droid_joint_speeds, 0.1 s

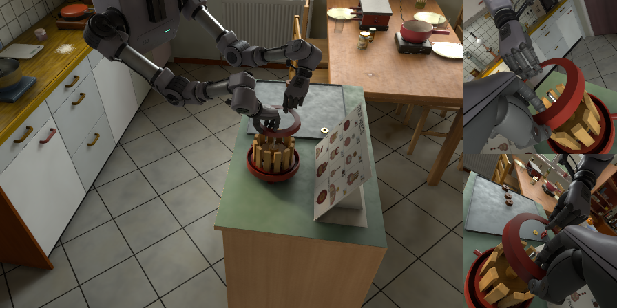R joints 47 -16 71 28 -100 -62, 619 -22 1055, 4 7 -100, 15 99 7, 15, tips 15 31 124, 22 60 125, 5 62 125, -13 72 121, -30 58 110. L joints 51 -1 63 44 -104 -67, 635 137 1054, -1 -10 -99, -11 99 -10, 6, tips 14 -31 125, 21 -59 126, 5 -45 63, -12 -43 56, -28 -40 51. Torso joints 784. Base. Camera 1195 -956 1929, -46 58 -67, 80 60 -3

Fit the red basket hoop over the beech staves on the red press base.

[-0.21, 0.05, -0.05, -0.01, 0.21, -0.23, 1.00, 0.000, 0.000, 0.000, 0.000, 0.000, 0.000, 0.000, 0.000, 0.000, 0.000, 0.000, 0.000, 0.000, 0.000, 0.000, -0.18, -0.06, -0.04, -0.15, 0.20, -0.19, 1.00, 0.000, 0.000, 0.000, 0.000, 0.000, 0.000, 0.000, 0.000, 0.000, 0.000, 0.000, 0.000, 0.000, 0.000, 0.000, 0.002, 0.000, 0.000, 0.00]
